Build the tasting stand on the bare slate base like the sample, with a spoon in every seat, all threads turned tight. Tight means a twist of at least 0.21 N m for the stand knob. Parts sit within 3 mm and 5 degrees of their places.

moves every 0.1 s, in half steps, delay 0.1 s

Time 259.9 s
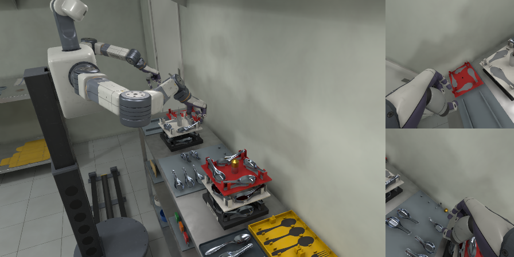C527 R499637535501600500590500543014t515526624i515567626m506544574r490540567l479539559e453580443 L434637670500600499410500457019t515477624i515429625m506456574r490460566l478461559e336575693

B495437499
B494434499
B494431498
B495431498
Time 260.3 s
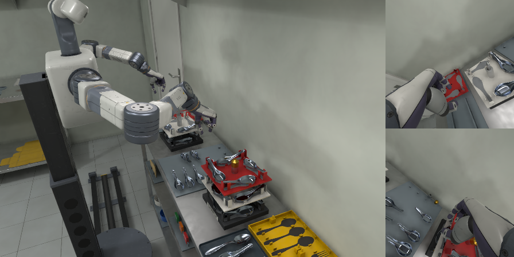C527 R508637510500600500590500543014t515526624i515567626m506544574r490540567l479539559e461580419 L444637645500600500409500457019t515477624i515429625m506456574r490460566l478461559e346575668

B495433498
B495437499
B495443499
B496449499
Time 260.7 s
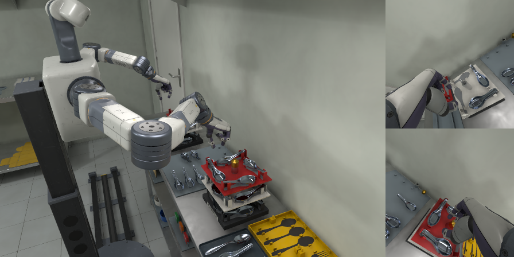C527 R518637481500600501591499542014t515526624i515567626m506544574r490540567l479539559e471580392 L455637617500600500409500458019t515477624i515429625m506456574r490460566l478461559e357575642

B497457499
B497467499
B498478499
B499488500
